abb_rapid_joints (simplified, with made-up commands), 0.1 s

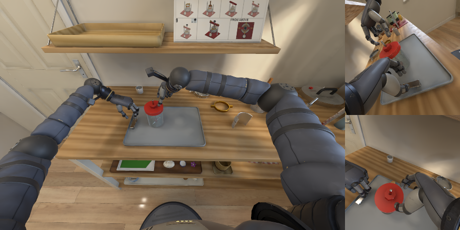R joints 87 30 -84 101 -125 68 -90, 600 -15 178, 3 38 -92, 99 -12 -2, 50, tips 15 14 124, 24 80 125, 6 79 125, -10 40 66, -21 39 60. L joints 66 29 -53 57 104 -89 -69, 597 154 84, -13 -13 -98, 5 99 -14, 31, tips 15 -24 124, 24 -70 126, 6 -70 125, -10 -40 66, -21 -39 60. Torso joints 702. Camera 130 -12 554, 68 -10 -73, -15 -99 0
T_ROB_R: MoveAbsJ [86.8,30.3,-83.9,100.6,-124.8,68.5,-90.3], v10, fine, tool0;
T_ROB_R: g_MoveTo 50.4;
T_ROB_R: Set_thumb [15.0,14.0,124.0];
T_ROB_R: Set_index [23.7,79.6,125.4];
T_ROB_R: Set_middle [6.5,79.1,125.0];
T_ROB_R: Set_ring [-10.0,39.9,65.8];
T_ROB_R: Set_little [-21.1,38.8,60.0];
T_ROB_L: MoveAbsJ [65.7,28.7,-53.5,57.2,103.7,-89.0,-68.5], v10, fine, tool0;
T_ROB_L: g_MoveTo 31.0;
T_ROB_L: Set_thumb [15.3,-23.9,124.5];
T_ROB_L: Set_index [23.9,-69.9,125.6];
T_ROB_L: Set_middle [6.4,-69.8,125.3];
T_ROB_L: Set_ring [-10.1,-40.3,66.2];
T_ROB_L: Set_little [-21.5,-39.2,59.8];
Set_torso [702.2];

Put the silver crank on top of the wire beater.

T_ROB_R: MoveAbsJ [81.1,37.4,-81.7,103.4,-125.5,57.7,-90.6], v300, fine, tool0;
T_ROB_R: g_MoveTo 50.2;
T_ROB_R: Set_thumb [15.1,13.7,124.1];
T_ROB_R: Set_middle [6.4,79.0,124.9];
T_ROB_R: Set_ring [-10.0,40.0,66.0];
T_ROB_R: Set_little [-20.8,38.7,60.0];
T_ROB_L: MoveAbsJ [66.7,28.1,-56.0,58.5,101.0,-89.9,-73.7], v100, fine, tool0;
T_ROB_L: g_MoveTo 32.0;
T_ROB_L: Set_thumb [15.4,-22.9,124.6];
T_ROB_L: Set_index [24.0,-70.4,125.7];
T_ROB_L: Set_middle [6.3,-69.4,124.7];
T_ROB_L: Set_ring [-10.2,-39.9,66.1];
T_ROB_L: Set_little [-21.2,-39.5,59.7];
